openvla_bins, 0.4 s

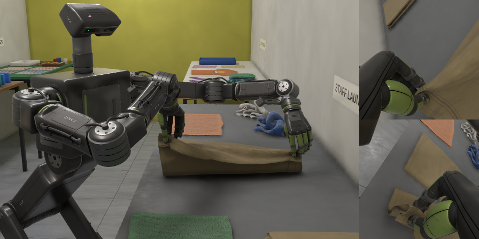R -42 60 1383, 0 97 24, 15 -24 96, 0, tips 16 32 124, 21 48 125, 8 48 126, -13 47 122, -28 49 110. L 386 110 1431, 15 96 23, 4 -23 97, 1, tips 15 -37 125, 21 -55 127, 1 -50 127, -12 -47 122, -27 -49 110. Base. Camera 539, -1 -97 -24

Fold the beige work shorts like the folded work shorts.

128 128 127 128 128 128 0 128 128 128 128 128 128 128 128 128 128 128 128 128 128 128 128 128 127 128 128 128 0 128 128 128 128 128 128 128 128 128 128 128 128 128 128 128 126 131 128
